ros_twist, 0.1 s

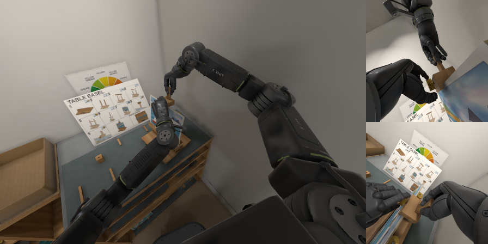R 625 -148 341, -9 18 -98, 91 42 -1, 4, tips 12 30 104, 19 45 105, 2 49 105, -11 41 103, -23 43 92. L 602 -98 301, 90 -3 -42, -42 5 -90, 23, tips 13 -15 104, 13 -63 105, 5 -37 62, -8 -34 55, -18 -33 50. Base. Head -20 45. Camera 131 -30 649, 66 -25 -71, -35 -94 0

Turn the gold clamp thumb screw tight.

right_twist: {linear: {x: 0.000, y: 0.000, z: 0.000}, angular: {x: 0.00, y: 0.00, z: 0.00}}
right_gripper: {position: 0.000}
right_thumb: {thumb_x: 0.000, thumb_y: 0.000, thumb_z: 0.000}
right_index: {index_x: 0.000, index_y: 0.000, index_z: 0.000}
right_middle: {middle_x: 0.000, middle_y: 0.000, middle_z: 0.000}
right_ring: {ring_x: 0.000, ring_y: 0.000, ring_z: 0.000}
right_little: {little_x: 0.000, little_y: 0.000, little_z: 0.000}
left_twist: {linear: {x: 0.000, y: 0.000, z: 0.000}, angular: {x: 0.00, y: 0.00, z: 0.00}}
left_gripper: {position: 0.016}
left_thumb: {thumb_x: 0.000, thumb_y: -0.009, thumb_z: 0.000}
left_index: {index_x: 0.000, index_y: 0.009, index_z: 0.000}
left_middle: {middle_x: 0.000, middle_y: 0.000, middle_z: 0.000}
left_ring: {ring_x: 0.000, ring_y: 0.000, ring_z: 0.000}
left_little: {little_x: 0.000, little_y: 0.000, little_z: 0.000}
cmd_vel: {linear: {x: 0.000, y: 0.000}, angular: {z: 0.00}}
head: {pan: 0.00, tilt: 0.00}
